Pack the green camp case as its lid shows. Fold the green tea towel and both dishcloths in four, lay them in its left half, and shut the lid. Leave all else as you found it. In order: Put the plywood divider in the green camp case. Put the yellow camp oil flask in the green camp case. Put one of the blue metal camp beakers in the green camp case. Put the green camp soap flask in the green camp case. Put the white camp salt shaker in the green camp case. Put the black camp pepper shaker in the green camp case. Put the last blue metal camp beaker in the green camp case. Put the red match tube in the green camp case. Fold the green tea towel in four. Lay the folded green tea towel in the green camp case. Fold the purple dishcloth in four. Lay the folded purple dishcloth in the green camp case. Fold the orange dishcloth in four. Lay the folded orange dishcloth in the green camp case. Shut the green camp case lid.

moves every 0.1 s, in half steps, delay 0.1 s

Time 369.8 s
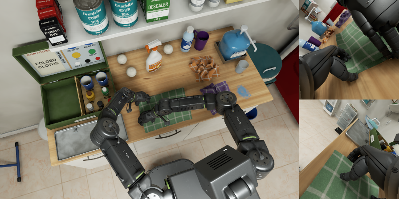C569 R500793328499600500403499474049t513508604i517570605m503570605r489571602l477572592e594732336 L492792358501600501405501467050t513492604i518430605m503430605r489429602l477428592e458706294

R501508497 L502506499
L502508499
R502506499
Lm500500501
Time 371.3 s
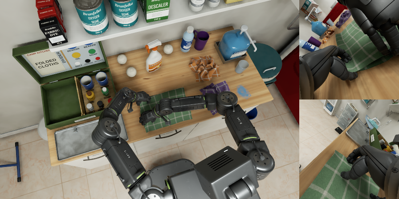C569 R501793329499600500403499475036t513513604i517562605m503561605r489562603l477563592e595732336 L494793359502600501405502467039t513488605i518436605m503436605r489438602l477438592e459707294

R509506501t500504500i500495500m500495500r500494500l500495500 L508506499t500495500i500505500m500504500r500506500l500505500
R509508501t500504500i500495500m500495500r500494500l500495500 L508506499t500495500i500505500m500504500r500506500l500505500
R509508501t500504500i500495500m500495500r500494500l500495500 L506506500t500494500i500505500m500504500r500506500l500505500
R509506501t500504500i500495500m500495500r500494500l500495500 L506506500i500505500m500504500r500506500l500505500
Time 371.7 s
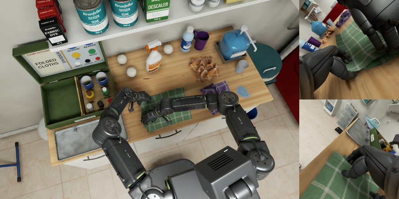C569 R502793329499600500403499475025t513518604i517556605m503556605r489554603l477557592e596732336 L495793359502600501406502467032t512485605i518441605m503441605r489445603l476444592e459707295

R509506501i500494500m500494500r500494499l500495500 L506508500t500493499i500505500m500504500r500506500l501505500
R509506501t500504501i500494500m500494500r500494499l500495500 L508506499t500493499i500505500m500504500r500506499l501505500
R509508501i500494500m500494500r500494500l500494500 L508506499t500493499i500505500m500504500r500506499l500505500
R509508501t499504500i500494499m500494499r500495500l501494500 L508506499t500495500i500504500m500504500r500506500l500505500
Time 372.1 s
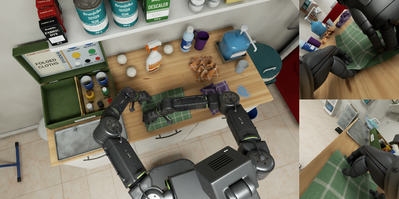C569 R503792330499600500403499474015t513522604i517549606m503550606r489547602l476551592e598732336 L496793360502600501405502467021t512480604i518446605m504446605r489452602l477450592e460707295

R511508501t499506500i500494500m500497499r500495500l501494500 L506508500t500496500i500504500m500504500r500505500l500505500
R511508501t499507500i500494500r500494500l500494500 L506506500t500496500i500504500m500504500r500505500l500505500
R511508501t500507500i500494499l500494500 L506506500t500495500i500504500m500504500r500506500l500505500
R511508501t500508499i500494498 L506506500t500494500i500504500m500504500l500505500
